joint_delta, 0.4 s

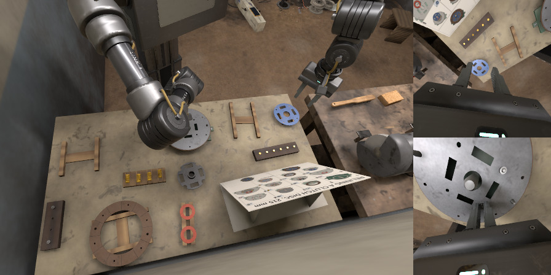R joints 70 6 -127 128 -70 -39 19, 241 -131 55, 0 0 -100, 22 -98 0, 10. L joints 110 23 -116 97 -70 16 -95, 549 200 309, 0 0 -100, -97 -22 0, 43. Torso joints 915. Base. Camera 672 -391 878, -31 34 -89, 61 79 9

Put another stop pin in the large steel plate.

R499499499501499499502515 B500500500
